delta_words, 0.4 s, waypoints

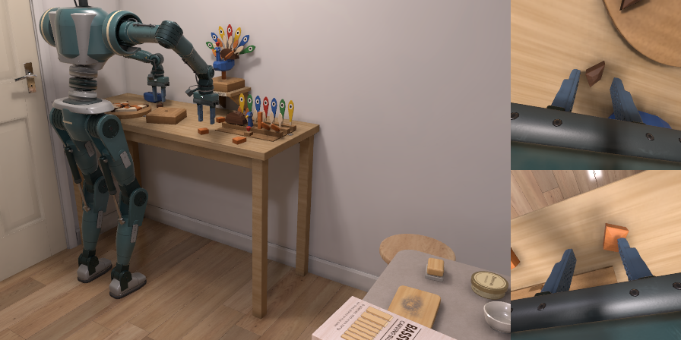R -213 575 2107, -1 100 0, -80 -1 61, 58. L -511 597 2612, 0 100 -1, -89 1 46, 43. Base. Camera 643, 0 36 93, 100 0 0

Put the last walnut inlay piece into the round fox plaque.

R right 136 down 17 near 89 cw 2 L right 0 B500500500
